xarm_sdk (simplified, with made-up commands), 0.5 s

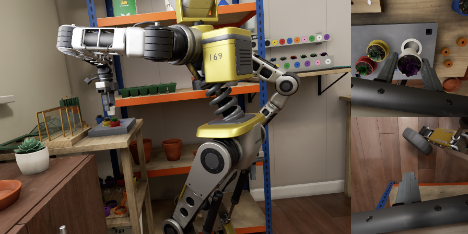R -24 -271 528, -9 11 -99, 64 77 3, 0. L 492 98 926, 0 0 -100, 41 -91 -1, 43. Base. Camera -428 761 1033, 62 -77 -17, -78 -61 -10
right.set_servo_cartesian([-24.4, -271.3, 528.3, 178.1, -7.9, 140.7])
right.set_gripper_position(0)
left.set_servo_cartesian([492.2, 98.1, 926.3, -179.7, 0.2, 24.2])
left.set_gripper_position(334)
base.move(0.0, 0.0, 0.0)

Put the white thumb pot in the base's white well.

right.set_servo_cartesian([-24.3, -271.0, 528.1, 178.1, -7.9, 140.7])
right.set_gripper_position(2)
left.set_servo_cartesian([495.4, 94.2, 899.8, -180.0, -0.1, 24.2])
left.set_gripper_position(314)
